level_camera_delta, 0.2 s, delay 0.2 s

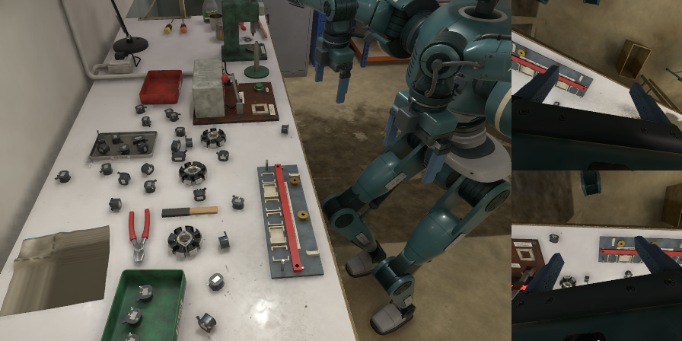R 195 505 894, 0 100 0, 34 0 -94, 110. L 294 468 556, 0 100 0, 34 0 -94, 110. Base. Camera 1568, 0 67 74, 100 1 0

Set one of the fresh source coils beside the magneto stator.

R500500499 L500500499500500500500 B600480632
